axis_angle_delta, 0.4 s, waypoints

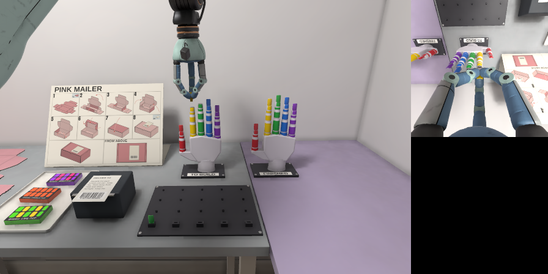R 573 125 263, 1 0 -100, 3 100 0, 1, tips 0 -8 146, 7 4 146, -9 5 146. Base. Camera -16 -276 400, 80 48 -36, 51 -86 -3

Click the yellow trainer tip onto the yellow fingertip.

position: 0.0 0.0 -1.0; rotation: 0.01 -0.01 1.00 4.5; gripper: 0.0; thumb: 0.0 0.7 -0.3; index: -1.0 -0.5 -0.6; middle: 1.1 -0.7 -0.7
base: 0.0 0.0 0.0
